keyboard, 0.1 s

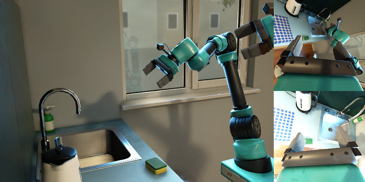R 65 169 1057, -78 59 -20, -52 -44 73, 94. L 337 28 807, -85 38 36, 8 -59 81, 94. Camera 606, -1 21 98, 100 3 0

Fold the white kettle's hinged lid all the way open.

R> a17 f8 s14 e1
